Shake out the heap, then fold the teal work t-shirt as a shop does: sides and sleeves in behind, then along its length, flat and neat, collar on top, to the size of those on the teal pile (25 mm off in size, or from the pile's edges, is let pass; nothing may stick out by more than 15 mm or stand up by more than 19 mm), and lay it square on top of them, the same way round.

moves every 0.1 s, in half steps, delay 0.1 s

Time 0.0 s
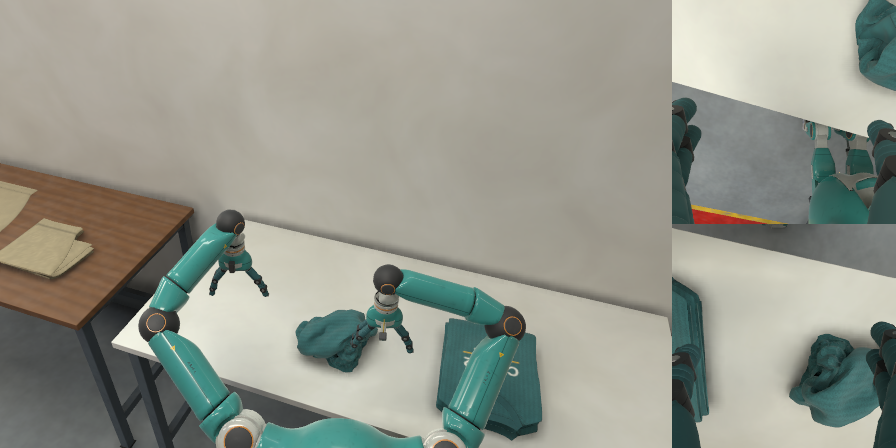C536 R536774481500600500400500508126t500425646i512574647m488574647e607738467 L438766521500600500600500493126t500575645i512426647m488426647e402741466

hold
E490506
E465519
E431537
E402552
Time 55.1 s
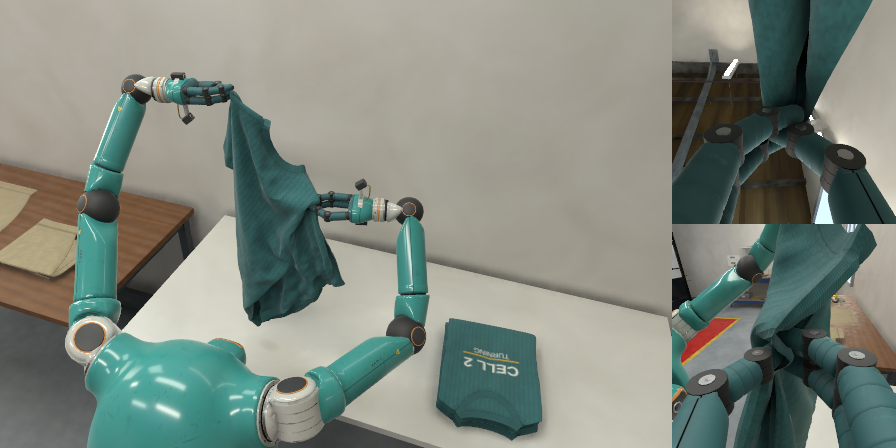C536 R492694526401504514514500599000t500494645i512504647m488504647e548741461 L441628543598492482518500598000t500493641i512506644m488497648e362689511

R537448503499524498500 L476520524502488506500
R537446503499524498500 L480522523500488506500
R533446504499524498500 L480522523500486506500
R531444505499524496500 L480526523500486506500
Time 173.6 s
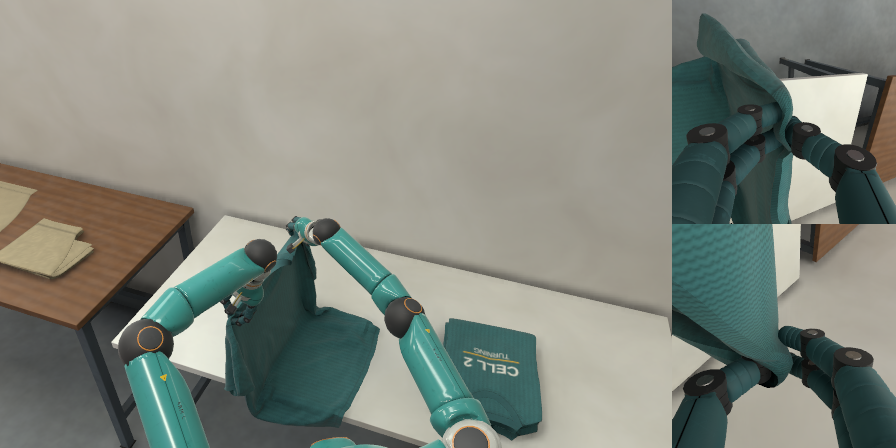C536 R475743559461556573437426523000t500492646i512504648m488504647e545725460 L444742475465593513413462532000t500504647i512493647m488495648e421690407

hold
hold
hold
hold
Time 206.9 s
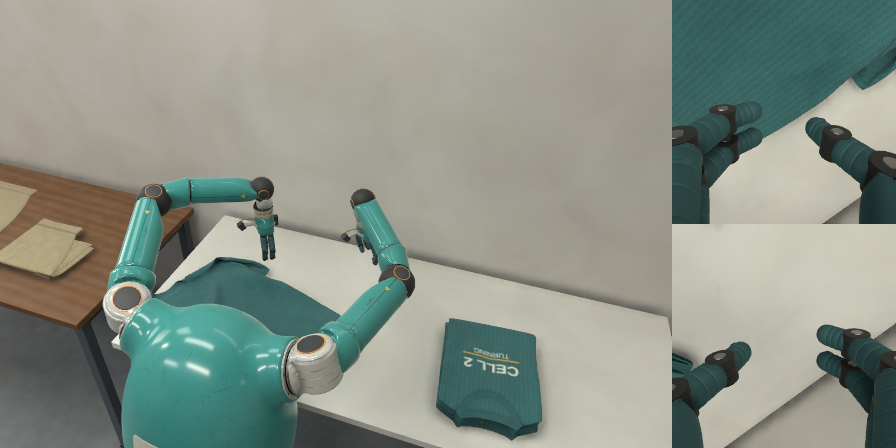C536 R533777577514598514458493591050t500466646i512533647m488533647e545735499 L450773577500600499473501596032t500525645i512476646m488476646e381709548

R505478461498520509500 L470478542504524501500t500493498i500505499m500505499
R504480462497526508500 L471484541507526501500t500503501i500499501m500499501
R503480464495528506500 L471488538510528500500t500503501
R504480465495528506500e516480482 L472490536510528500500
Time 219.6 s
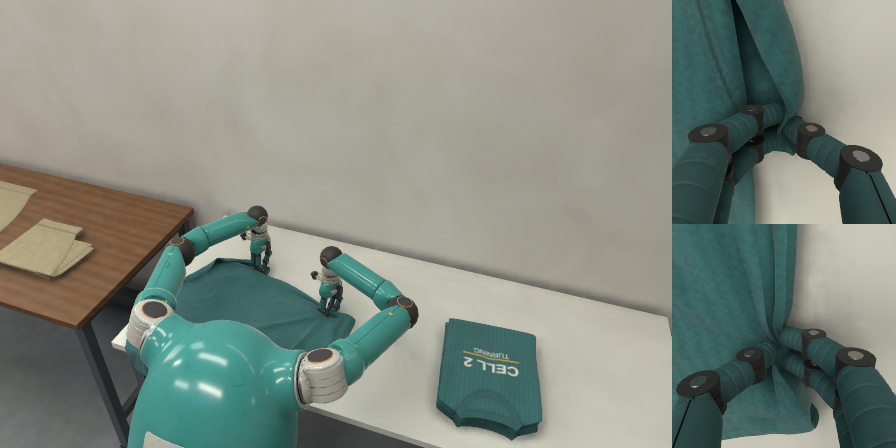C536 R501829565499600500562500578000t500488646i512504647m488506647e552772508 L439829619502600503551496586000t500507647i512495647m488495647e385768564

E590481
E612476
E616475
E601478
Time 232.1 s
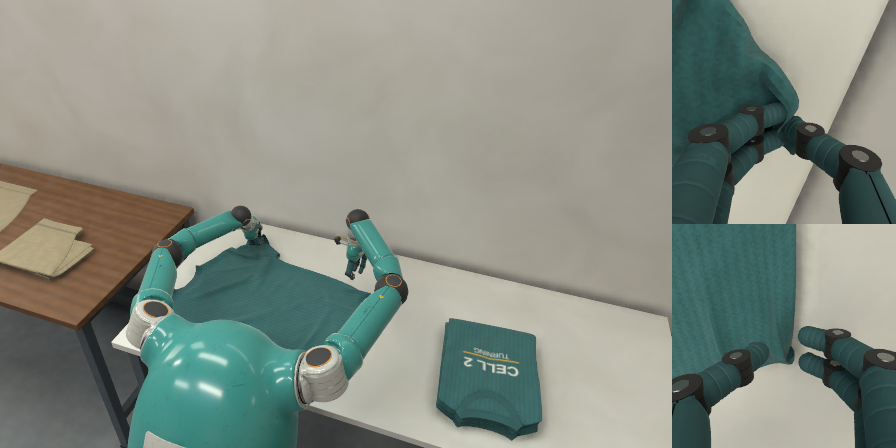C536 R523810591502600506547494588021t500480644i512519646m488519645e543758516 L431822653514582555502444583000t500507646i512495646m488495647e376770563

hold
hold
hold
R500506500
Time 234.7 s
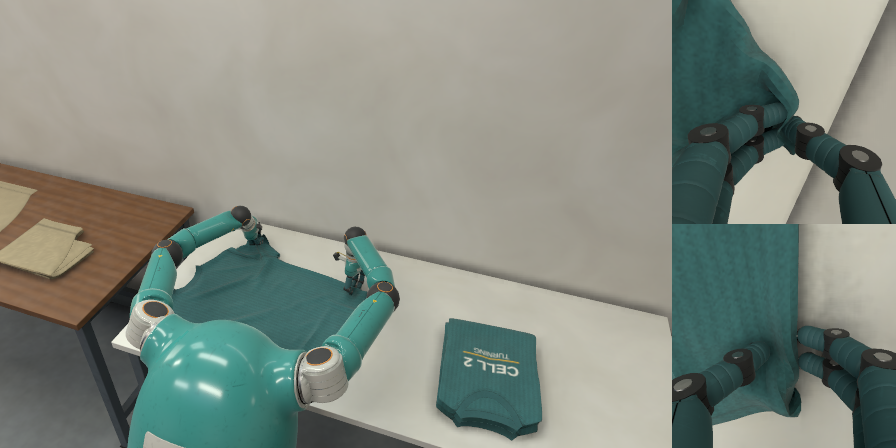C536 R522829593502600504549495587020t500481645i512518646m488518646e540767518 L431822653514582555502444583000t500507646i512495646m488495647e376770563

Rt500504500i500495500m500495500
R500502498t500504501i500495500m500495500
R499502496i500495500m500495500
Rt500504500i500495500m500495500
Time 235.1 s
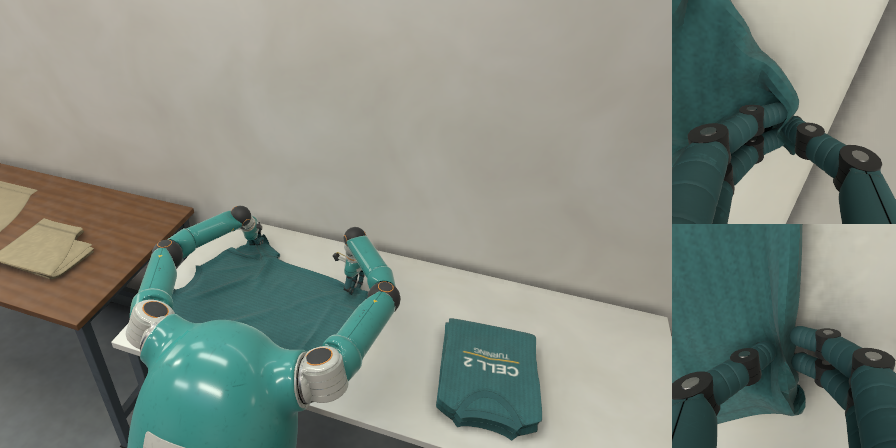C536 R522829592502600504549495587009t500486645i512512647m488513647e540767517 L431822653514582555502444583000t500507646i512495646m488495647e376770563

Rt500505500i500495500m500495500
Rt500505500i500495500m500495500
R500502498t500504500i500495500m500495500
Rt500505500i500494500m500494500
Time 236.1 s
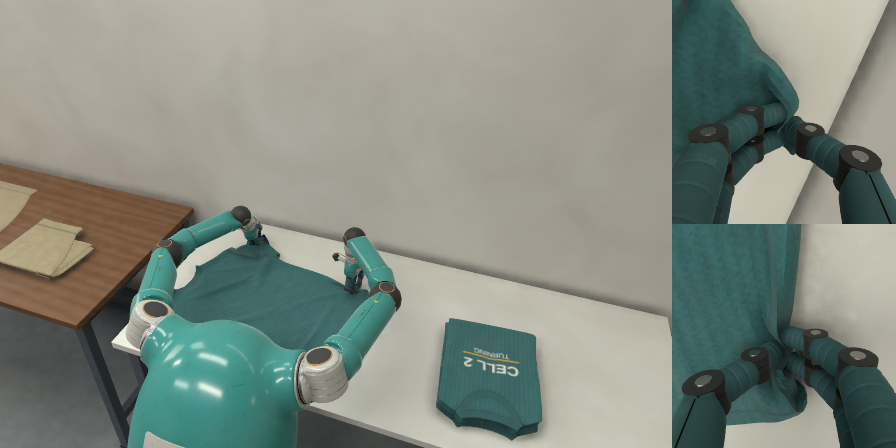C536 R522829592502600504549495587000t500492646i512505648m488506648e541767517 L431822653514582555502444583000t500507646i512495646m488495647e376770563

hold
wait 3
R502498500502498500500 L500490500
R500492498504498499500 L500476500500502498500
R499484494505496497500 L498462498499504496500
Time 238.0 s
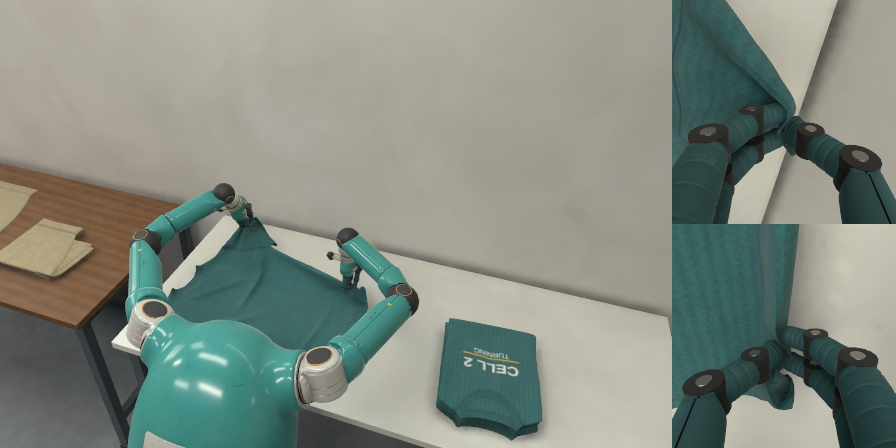C536 R519818585508598518542480589000t500492646i512505648m488505647e552761509 L426793644524582552507445583000t500507646i512495647m488495647e361758560

R494490483505500497500 L484474465500502502500
R492492483505500497500 L484480463500502502500
R492494481505500497500e512488489 L481482461500504502500
R491494479505500497500 L481484459
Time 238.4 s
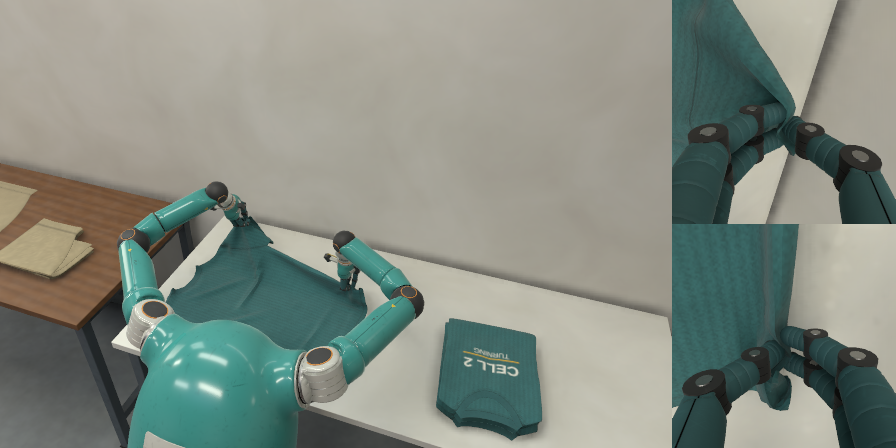C536 R517816582510597522542476588000t500492646i512505648m488505647e555760507 L423788636524582552509444583000t500507646i512495647m488495647e354755557

R490492480505500497500 L481484459500504502500
R490492480506500499500 L481486457500504502500
R490494480506500499500 L480490455e464480475
R491496479507500496500 L480494455500502502500
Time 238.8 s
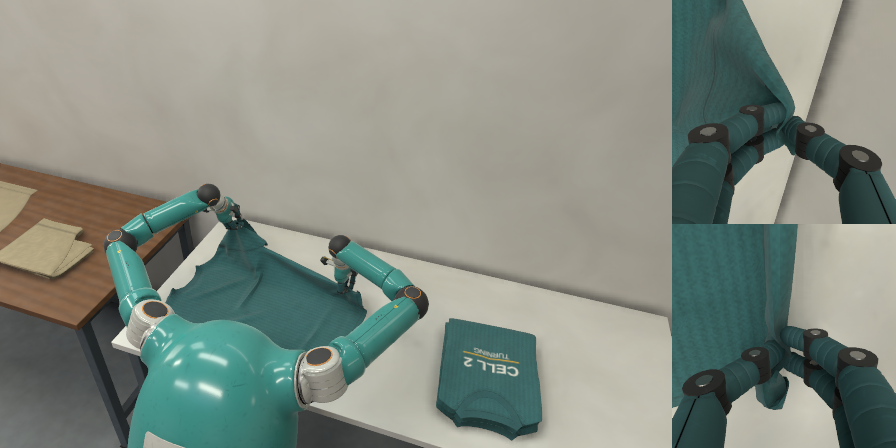C536 R515814578512596527541471586000t500492646i512505648m488505647e557759504 L419784627524582552512444582000t500507646i512495647m488495647e346752553

R492498481507500496500 L481496457500504502500
R492504481505500497500 L480502455498504502500
R492502483505500497500 L479500458
R492502481505500497500 L478506456500502502500
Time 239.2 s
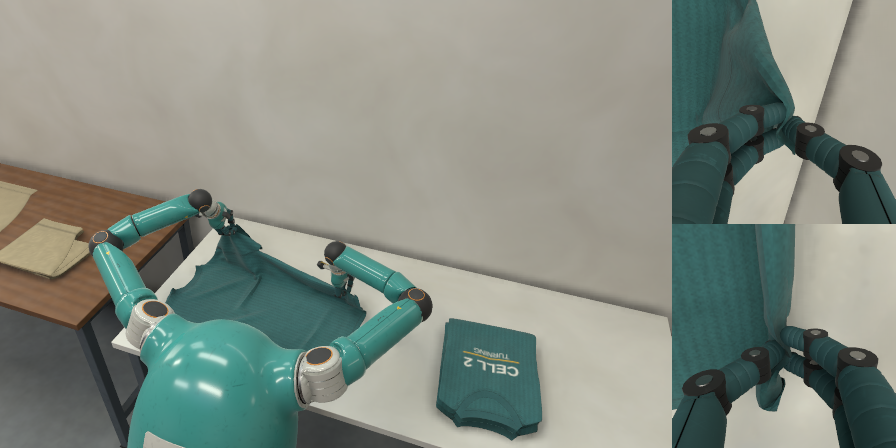C536 R513814573514594532540465585000t500492646i512505648m488505647e559758502 L414783617524582552515444582000t500507646i512495647m488495647e338749547

R492504483505500497500 L480510455
R492506483505500497500 L480512455
R492506483506500499500 L481514457500502502500
R493506485506500499500 L481516459
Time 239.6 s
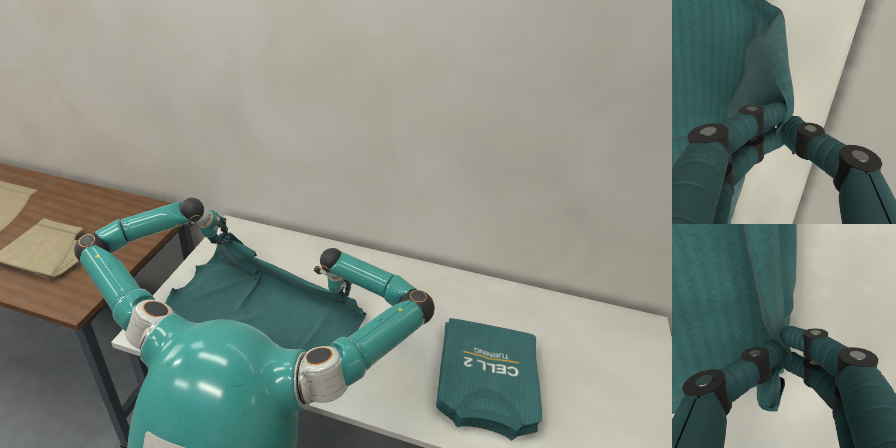C536 R512814570516592536539461583000t500492646i512505648m488505647e561758501 L410785607524582552516444581000t500507646i512495647m488495647e331747540

R495506487505500497500 L481516459
R495506487503500497500 L481518461498502500500
R496506489503500497500 L482520463
R496506489505500497500 L484524465500502500500
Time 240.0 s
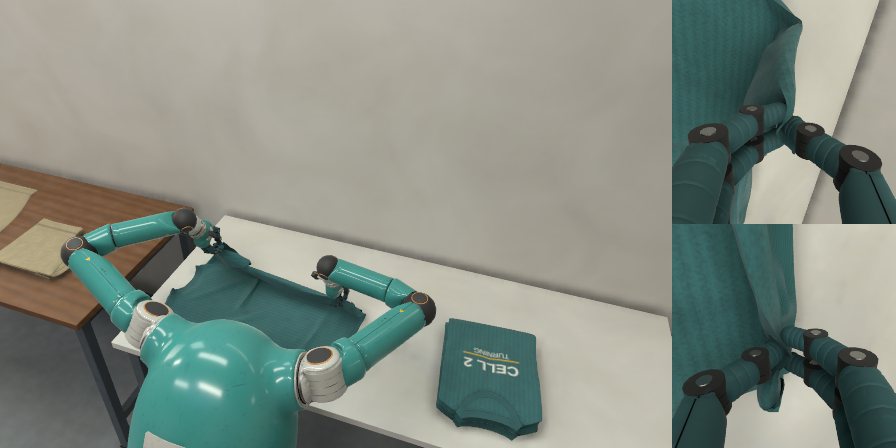C536 R510816567518590539539457581000t500492646i512505648m488505648e561759500 L406789598524582552517444581000t500507646i512495647m488495647e326744533

R496506489 L485528466
R496508491504500499500 L485534466
R496508493506500499500 L485536466498502502500
R496508491505500497500 L485536468
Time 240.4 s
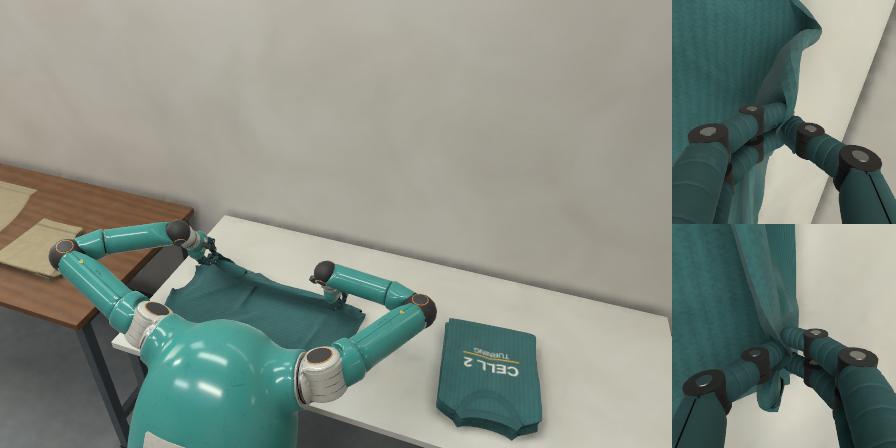C536 R509817565519588542538453580000t500492646i512505648m488505648e562760499 L402795591524582552518444581000t500507646i512495647m488495647e322742526

R496508491503500497500 L485538470
R494508491503500497500 L488540472
R496508491506500499500 L489540476
R496510493506500499500 L489540478
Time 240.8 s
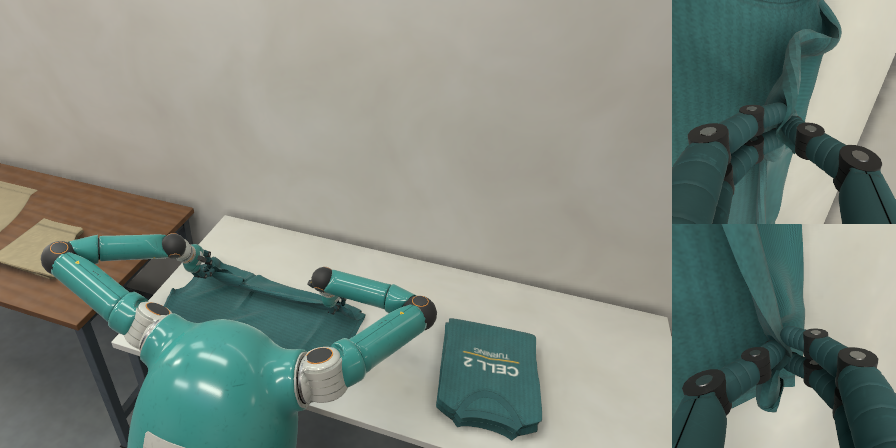C536 R508819563521587546537450578000t500492646i512505648m488505648e562762499 L399803584524582551519444581000t500507646i512495647m488495647e319740522

R496510493503500497500 L489540478500502502500
R496510493503500497500 L491540477
R496510493505500497500 L490542480
R496510493 L492544481
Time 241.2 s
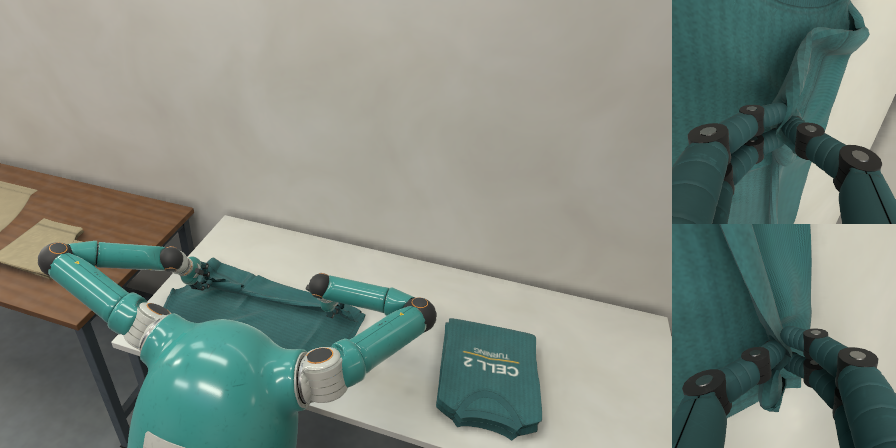C536 R508821561522585549536447576000t500492646i512506648m488505648e562764499 L397812579524582551520444580000t500507646i512495647m488495647e319739520

R496512493504500499500 L492544483
R497510495504500499500 L495538487502502500500
R497506497 L496526491
R500502498502500500500 L497514495
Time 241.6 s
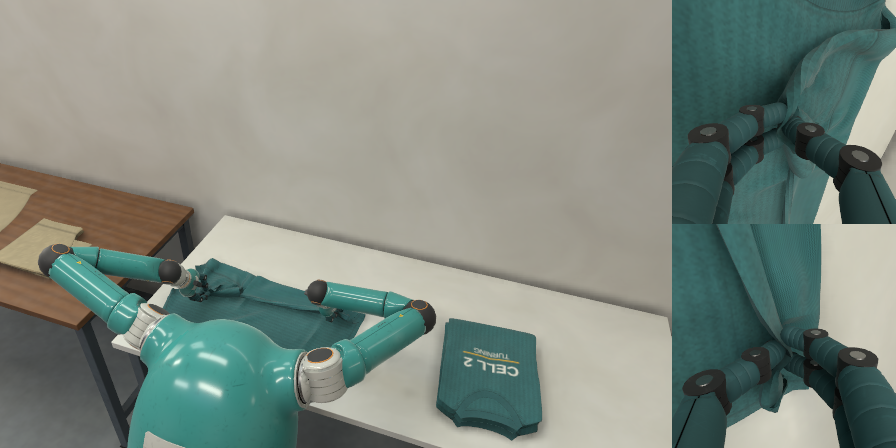C536 R507823560523583551536444574000t500492646i512506648m488505648e562766499 L395821575524582552521444580000t500507646i512495647m488495647e318741520

hold
hold
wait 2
L497500497
L494502493
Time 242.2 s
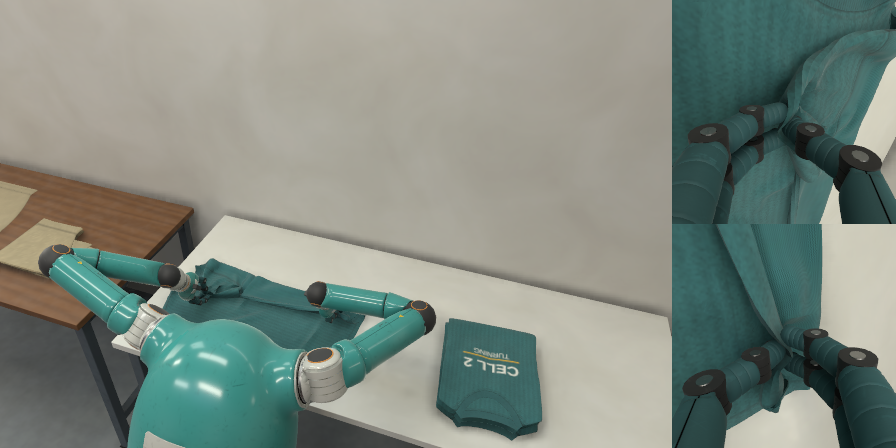C536 R507823559523582552536443574000t500492646i512506648m488505648e562766499 L395823575524582552521443580000t500507646i512495647m488495647e318741520

L492504491
L492504490e502486491
Re499494504 L492502490e509476492
L493502487e513468495
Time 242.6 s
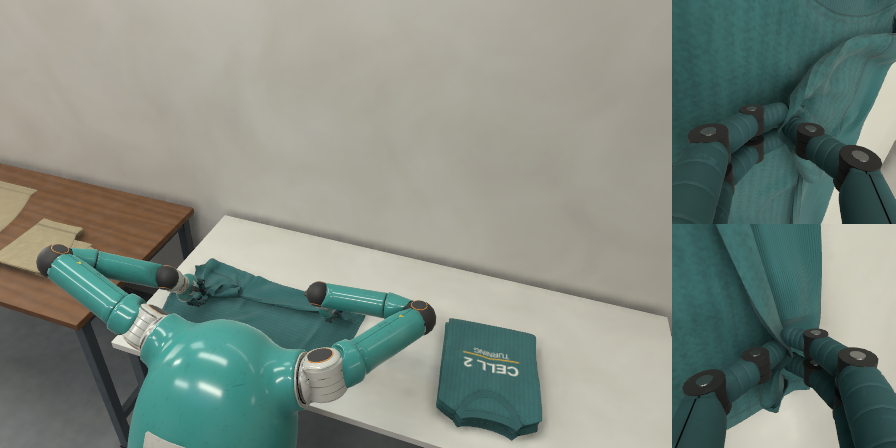C536 R507823559523582552536443574000t500492646i512506648m488505648e562766499 L394823573524582552521443580000t500507646i512495647m488495647e318740519

L498500490e512472499
R500502500 Le509486502
hold
hold
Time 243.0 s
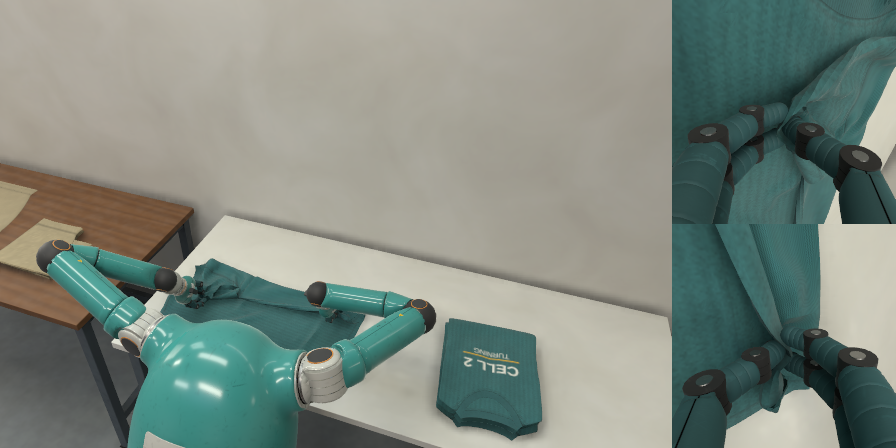C536 R507823559523582552536443574000t500492646i512506648m488505648e562765499 L393824571524582552521444580000t500507646i512495647m488495647e320736518

hold
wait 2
Rt500511494i500490495m500491495 Lt500487493i500507496m500508495
Rt500499498i500502498m500503498 L500498500t500501497i500496499m500497498
Rt500489500i500512499m500512499 Lt500512499i500487500m500487500
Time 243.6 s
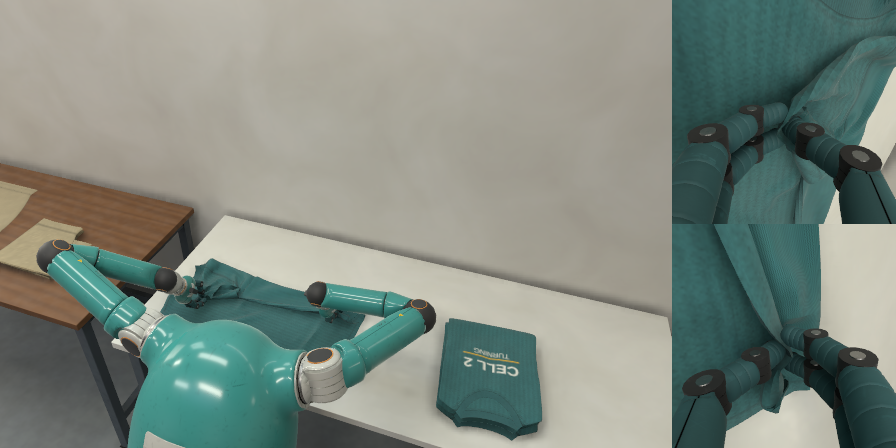C536 R507823559523582552536443574000t500492646i512506648m488506647e562765499 L393824572524582552521443580000t500507646i512494646m488494647e320736518

Rt500486500i500515499m500515499 Lt500515500i500486501m500486501
Ri500513500m500513500 Lt500513501i500488501m500487501
Rt500495500i500506500m500506500 Lt500506500i500494500m500494500
Li500498500m500498500
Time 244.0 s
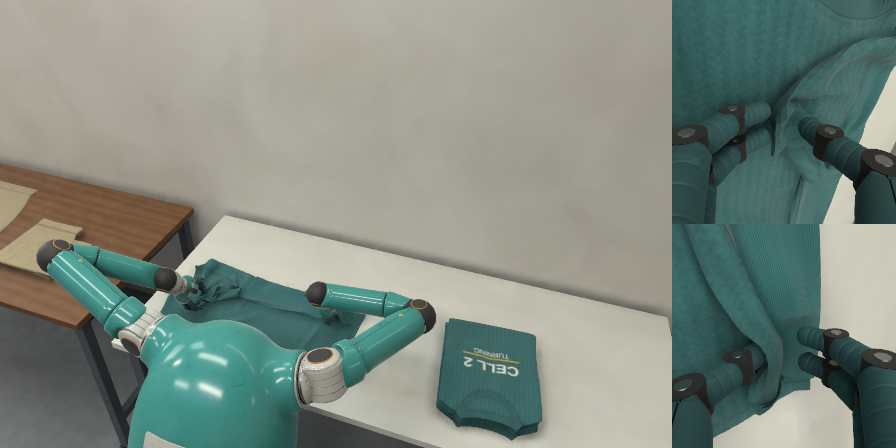C536 R507823559523582552536443574023t500479645i512519646m488519646e562765499 L393823572524582552521443580023t500521646i512481647m488480647e320735518

hold
R500498500
L500498500m500501500
R500496500 L500496500
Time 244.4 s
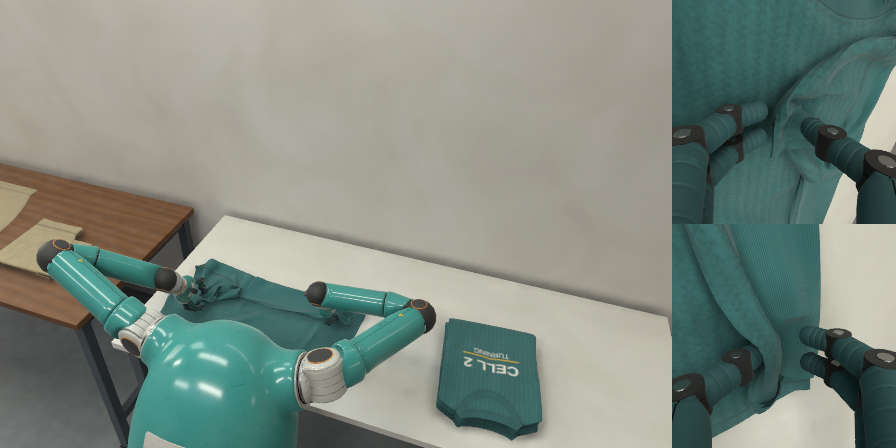C536 R507823559523582552536443574024t500479645i512520646m488520646e562765499 L393823572524582552521443580025t500522645i512480647m488479647e320735518

hold
R500498500 L500498500e504492501
L500498500e504492501
R500500500 Le502496500
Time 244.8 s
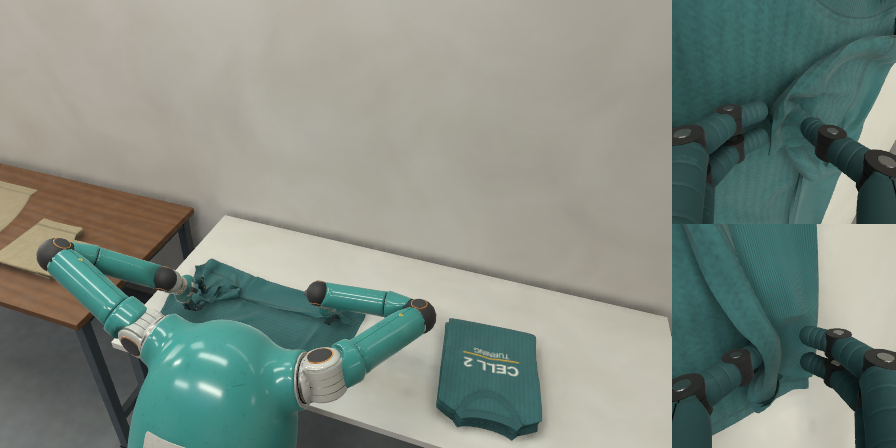C536 R507822560523582552536443574024t500479645i512520646m488520646e562765499 L393823572524582552521443580025t500522645i512480647m488480647e320734518

hold
hold
hold
R496500491 L497494497495500503500
R492498481 L494488493487500507500
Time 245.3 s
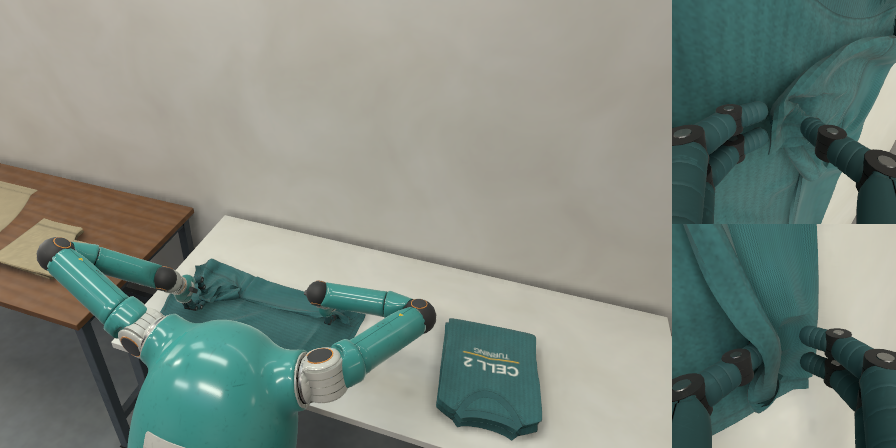C536 R507823559523582552536443574024t500479645i512520646m488520646e562765499 L393823572524582552521443580025t500522645i512480647m488480647e321733518

R488494474 L494480493480500510500
R487492470 L494474493476500511500e522462499
R488488472495498505500 L495470495476500511500
R491482479490498510500 L496466499479500509500t500499500
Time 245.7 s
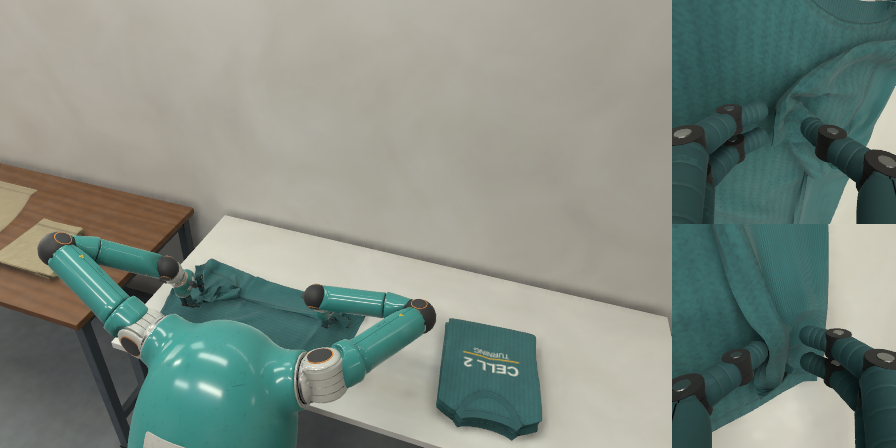C536 R505821554523582552536443574024t500479645i512520646m488520646e562765499 L391819570518590541524456586025t500522645i512480647m488480647e324727518

R492474483488498513500 L497464503481500508500
R493466485486496513500 L495462505483500508500
R495458487487496515500 L495462507483500506500
R498452490487496515500 L496458511485500505500
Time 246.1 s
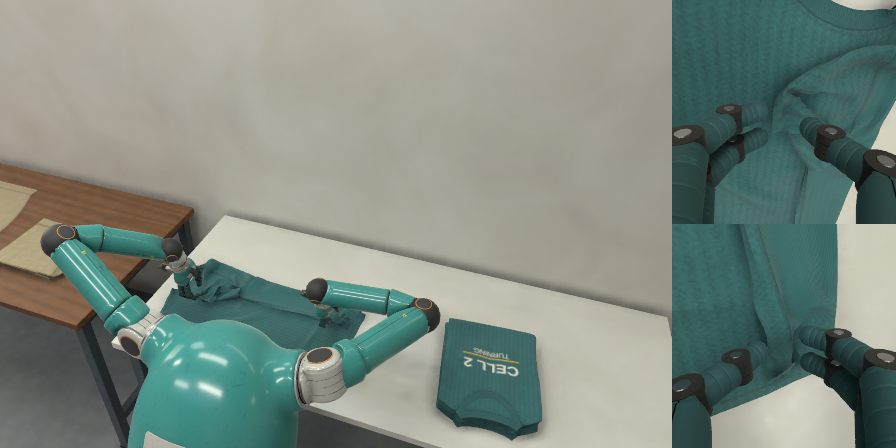C536 R503816550515588546539453579024t500479645i512520646m488520646e564761496 L390811570512595528527470592024t500521645i512480647m488480647e328721517

R498444492487496515500 L497456513485500507500
R499440494487496515500 L497456515485500507500
R499450496490496512500e507468484 L497462515487500507500
R500462500493498508500 L499472513491500504500
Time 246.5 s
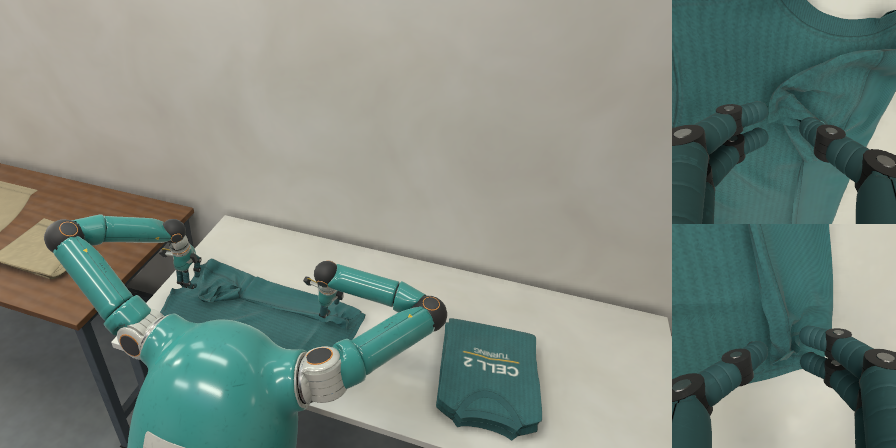C536 R502804548503593537541465584024t500479645i512520646m488520646e567754492 L389802573508598517528482594024t500521645i512480647m488480647e331718518

R500480500495498505500 L500486508
L499496504498500500500
R500500500500500500500 L500500500
hold
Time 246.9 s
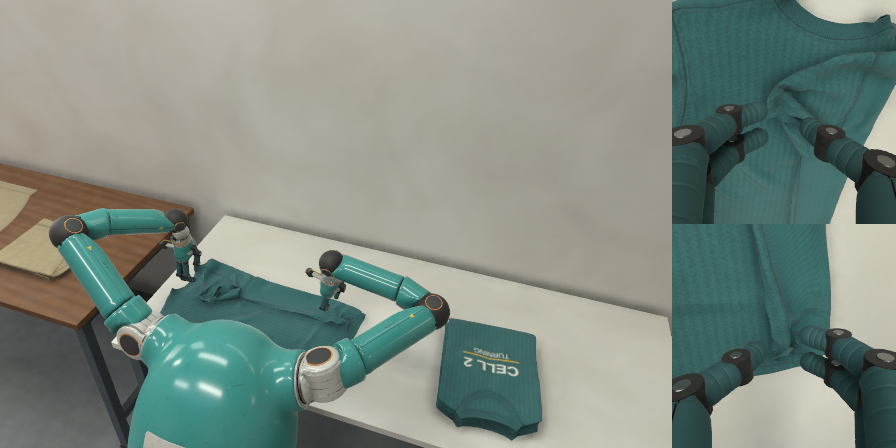C536 R502799548498594534541470586024t500479645i512520646m488520646e568751490 L389798575506599512528487595024t500521645i512480647m488480647e334716519

R498498500500500500500t500495500i500505500m500505500 L498500500
R490488502499498506500t500487500i500514500m500513500 L490494502
R480474504501496512500t500479500i500521500m500521500 L478486505
R469456507500494520500t500475500i500525500m500525500 L465476508498500500500
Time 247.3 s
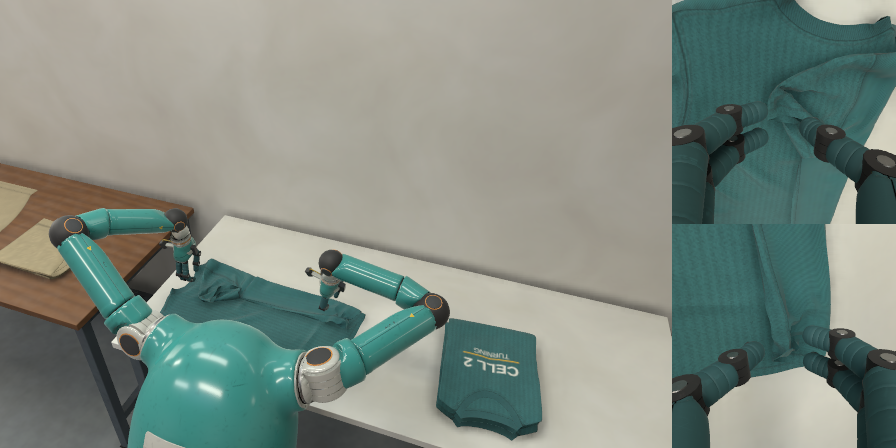C536 R501798548497594534541471586034t500474645i512525646m488525646e568751490 L388797575506599512528487595024t500521645i512480647m488480647e333716519

R459442511500492527500t500473500i500527500m500527500 L455470508
R455438512500492529500t500474500i500528500m500524500 L453468508498500502500
R455438512500490529500t500477500i500526500m500526500 L451468509e476518483
R456436514500490529500t500485500 L451468509498500502500
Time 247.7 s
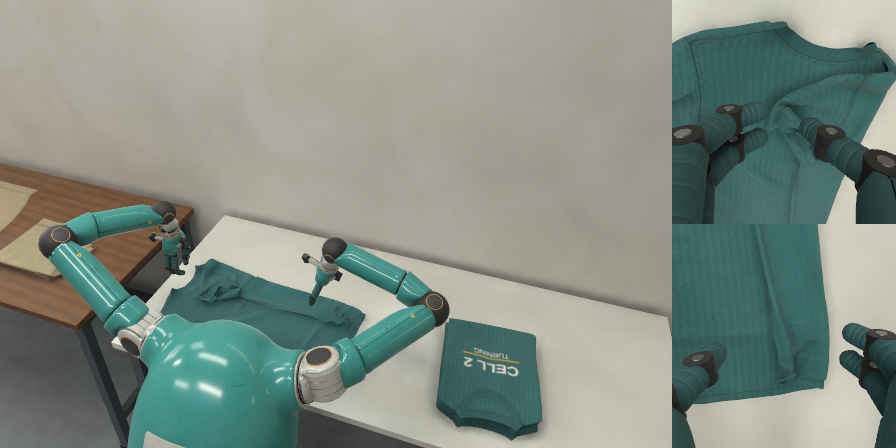C536 R492787550478592533542478588097t500442646i512557647m488556647e567749491 L380791576506599511528488595024t500521645i512480647m488480647e326722516

R455436512500490529500t500493500i500508499 L451468509
R453438512498492529500t500495499 L451468509497498503500
R455440512498492529500t500497499 L451468509
R455438512500490531500t500499500 L451468509498500502500
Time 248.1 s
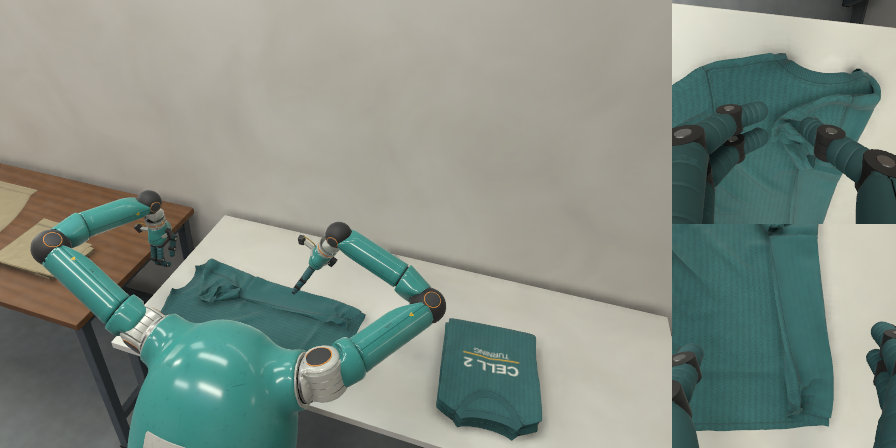C536 R482773553457585531539487591126t500426646i512574647m488574647e565749494 L369784578505599510528489595024t500521645i512480647m488480647e324722511

R455438512500490531500e487500517 L453466508
R453438512500492531500 L453466508498500502500
R455440512500492529500 L453468510
R463452510501492522500 L461474508498500502500
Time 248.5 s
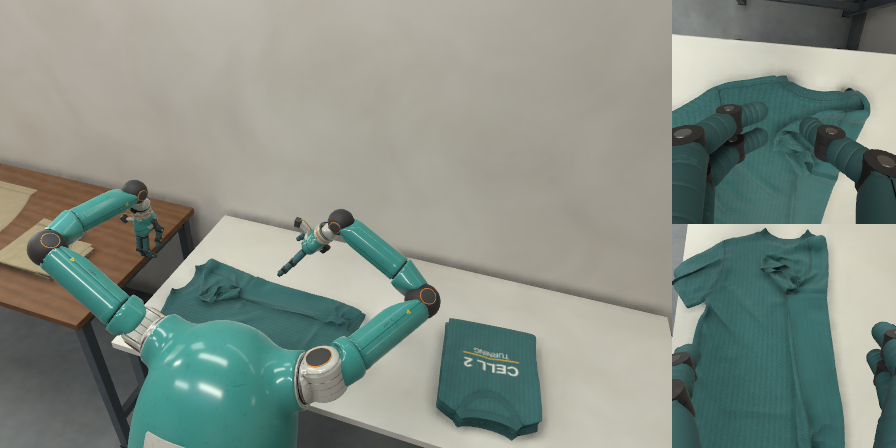C536 R472759555437573527535496594126t500425646i512574646m488574647e562749498 L358777580503600509528491595024t500521645i512480647m488480647e324719507

R475466507499494516500 L473484506
R489482504500498510500 L486492503
R496494501
hold
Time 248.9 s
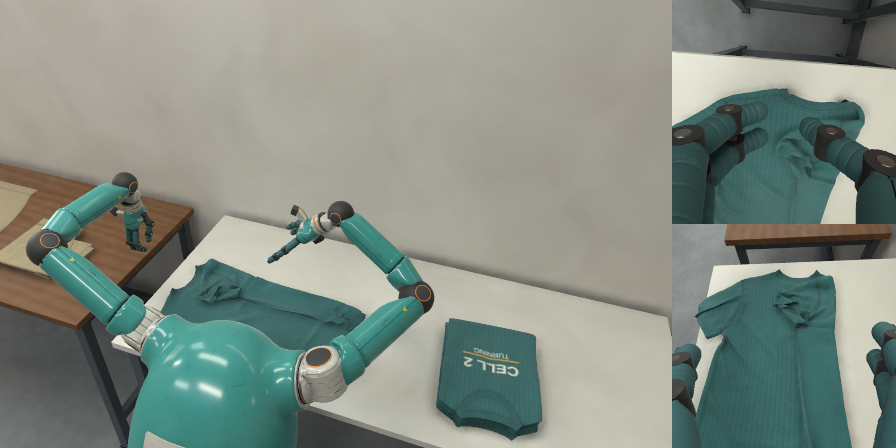C536 R466750557427564524532500595126t500425646i512574646m488574647e559750501 L352773582503600508528491596024t500521645i512480647m488480647e324719507

L500500500
L502500502t500503500i500497500m500497500
L517504503498498500500
L533510503i500498500
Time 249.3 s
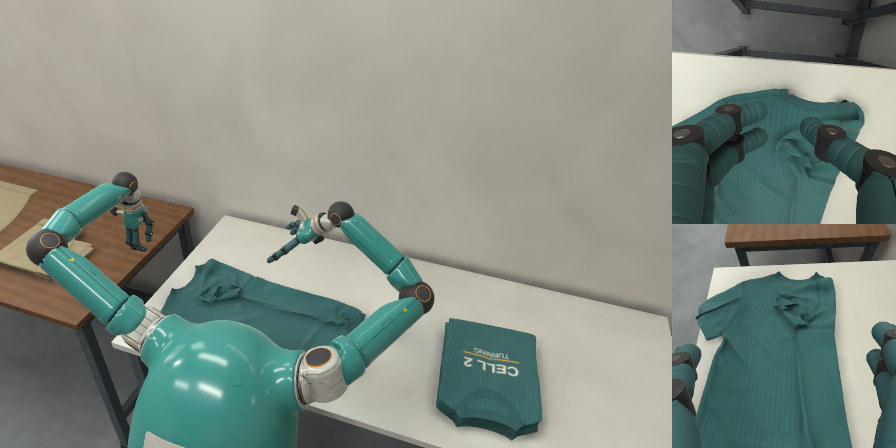C536 R465750557427564524532500595126t500425646i512574646m488574647e559750501 L352773582502600508528492596026t500522645i512478647m488479647e324719507

L552516505498496500500
L563518507498494500500t500501500
L567524508496494501500
L573528507496494501500
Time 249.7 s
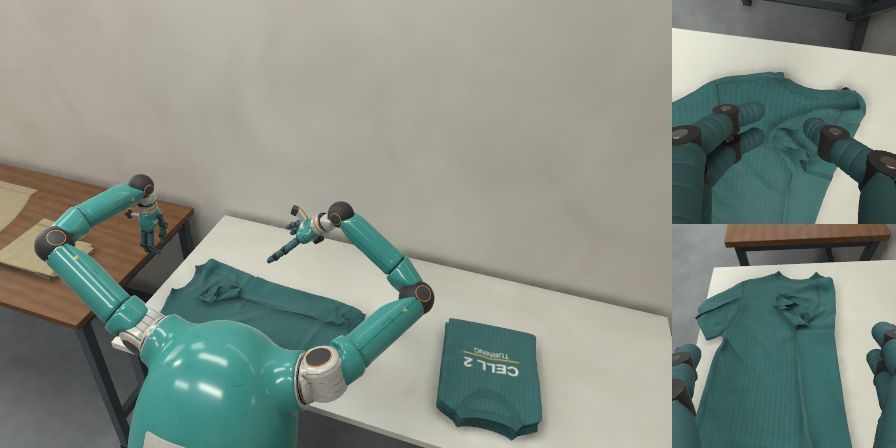C536 R465751557427564524532500595126t500425646i512574646m488574647e559750501 L364777583501600506525494597030t500524645i512477647m488477647e325721513

L577530508498494498500
L575532508498496498500
L571534507496496499500e556474533
L571536507496494501500e547492539
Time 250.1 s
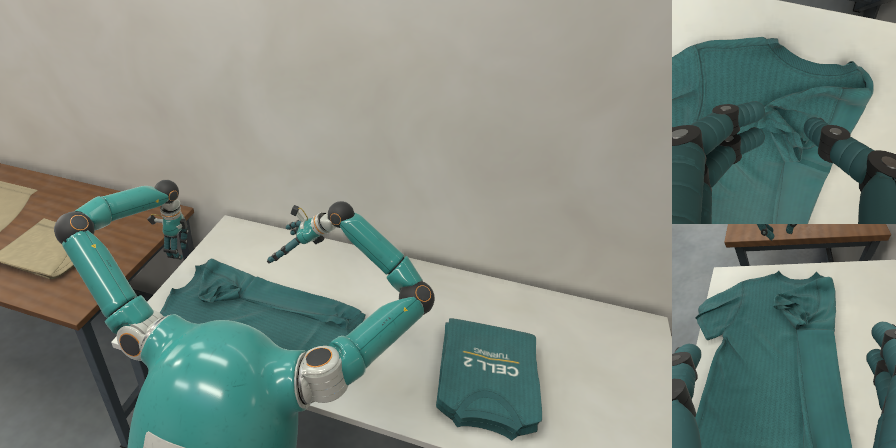C536 R465751557427564524532500595126t500425646i512574646m488574647e559750501 L380783584500600503521497598030t500524645i512477647m488477647e337713520

L569538508498494500500e539506541
L567540506498494498500e537512541
L567540506498494498500e539514541
L565540507498494498500e539518541
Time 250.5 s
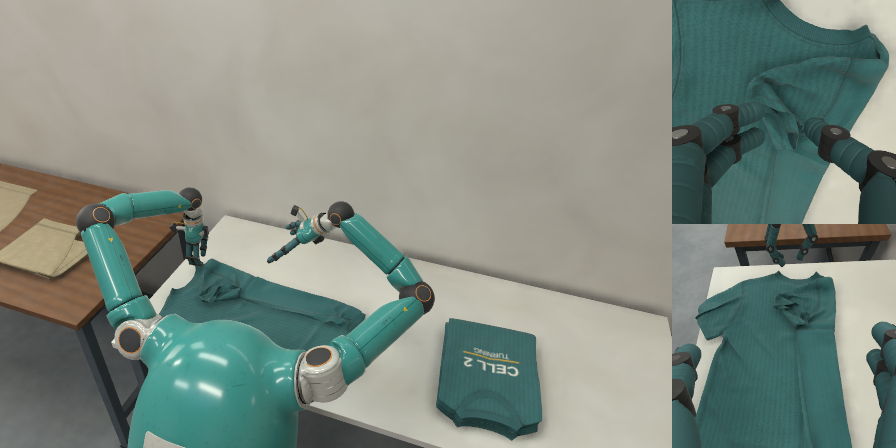C536 R465750557427564524532500595126t500425646i512574646m488574647e559750501 L395792586500600501517499599030t500524645i512477647m488477647e348713529

L562544505498492498500e537524539
L560546505500492500500e535528538
L559550506500492500500e535532538
L557554506502492498500e529544539
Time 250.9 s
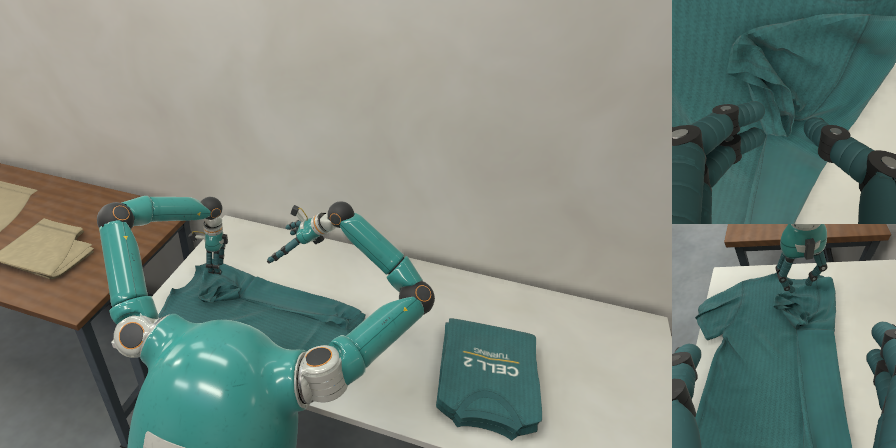C536 R465751557427564524532500595126t500425646i512574646m488574647e559750501 L409802587499600499511501599030t500524645i512477647m488477647e357718538

L548548504502492498500e514554536
L535536503e503560532
L521520502e498540519
L506510501500498500500e497518507
